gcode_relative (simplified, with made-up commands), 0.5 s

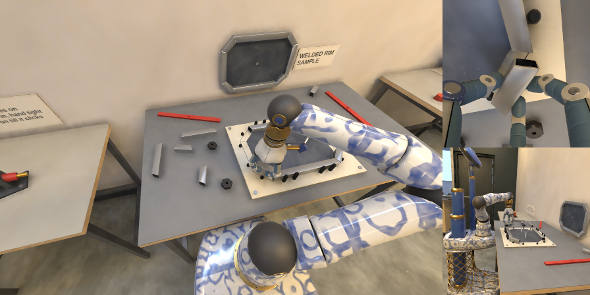R 289 -87 65, 2 -3 -100, -71 70 -4, 26, tips 0 -25 147, 15 12 145, -14 12 145. Base. Camera 15 133 562, 62 -15 -77, -24 -97 0

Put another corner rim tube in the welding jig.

G91 G1 X1.1 Y-1.2 Z-11.4 A0.1 B0.5 C0.0 S10.8
